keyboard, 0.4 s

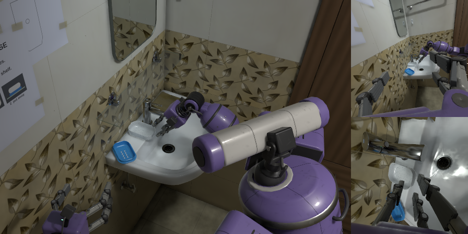R -25 1033 1155, -56 79 26, 72 62 -32, 30. L -201 758 575, 16 14 98, 99 -4 -16, 106. Camera 1960, 3 64 76, 100 -5 0

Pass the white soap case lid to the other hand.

R> a4 f16 w1 L> a1
